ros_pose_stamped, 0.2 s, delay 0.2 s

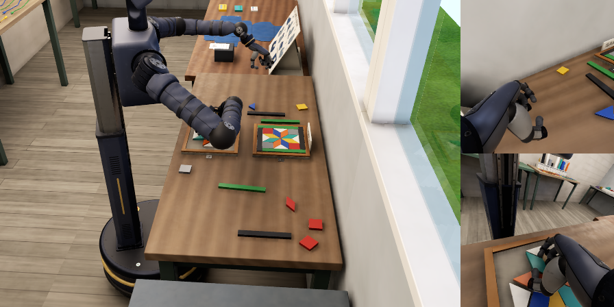R 257 -95 20, -31 -14 -94, -49 87 3, 15, tips 17 26 107, 17 67 109, 6 45 63, -10 43 56, -22 41 51. L 621 301 113, -5 -33 -94, -97 26 -4, 19, tips 17 -23 106, 17 -70 108, 6 -44 74, -10 -40 66, -22 -39 59. Base. Camera 44 -1705 1095, 17 80 -58, 98 -20 0
right_pose: {position: {x: 0.2571, y: -0.0955, z: 0.0196}, orientation: {x: 0.255, y: -0.951, z: 0.029, w: 0.171}}
right_gripper: {position: 0.0150}
right_thumb: {thumb_x: 0.0172, thumb_y: 0.0257, thumb_z: 0.1068}
right_index: {index_x: 0.0172, index_y: 0.0667, index_z: 0.1086}
right_middle: {middle_x: 0.0064, middle_y: 0.0448, middle_z: 0.0628}
right_ring: {ring_x: -0.0101, ring_y: 0.0427, ring_z: 0.0563}
right_little: {little_x: -0.0217, little_y: 0.0415, little_z: 0.0513}
left_pose: {position: {x: 0.6207, y: 0.3014, z: 0.1129}, orientation: {x: 0.599, y: -0.783, z: 0.119, w: 0.122}}
left_gripper: {position: 0.0190}
left_thumb: {thumb_x: 0.0166, thumb_y: -0.0230, thumb_z: 0.1065}
left_index: {index_x: 0.0173, index_y: -0.0701, index_z: 0.1080}
left_middle: {middle_x: 0.0063, middle_y: -0.0438, middle_z: 0.0740}
left_ring: {ring_x: -0.0099, ring_y: -0.0400, ring_z: 0.0660}
left_little: {little_x: -0.0216, little_y: -0.0393, little_z: 0.0594}
base: {forward: 0.0000, left: 0.0000, turn_left: 0.000}

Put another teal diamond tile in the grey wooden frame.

right_pose: {position: {x: 0.2570, y: -0.0956, z: 0.0197}, orientation: {x: 0.255, y: -0.951, z: 0.029, w: 0.171}}
right_gripper: {position: 0.0189}
right_thumb: {thumb_x: 0.0172, thumb_y: 0.0226, thumb_z: 0.1068}
right_index: {index_x: 0.0173, index_y: 0.0698, index_z: 0.1086}
right_middle: {middle_x: 0.0064, middle_y: 0.0449, middle_z: 0.0627}
right_ring: {ring_x: -0.0103, ring_y: 0.0430, ring_z: 0.0561}
right_little: {little_x: -0.0210, little_y: 0.0407, little_z: 0.0519}
left_pose: {position: {x: 0.6210, y: 0.3012, z: 0.1128}, orientation: {x: 0.599, y: -0.783, z: 0.119, w: 0.122}}
left_gripper: {position: 0.0196}
left_thumb: {thumb_x: 0.0165, thumb_y: -0.0229, thumb_z: 0.1065}
left_index: {index_x: 0.0174, index_y: -0.0701, index_z: 0.1079}
left_middle: {middle_x: 0.0063, middle_y: -0.0438, middle_z: 0.0735}
left_ring: {ring_x: -0.0100, ring_y: -0.0400, ring_z: 0.0660}
left_little: {little_x: -0.0213, little_y: -0.0386, little_z: 0.0588}
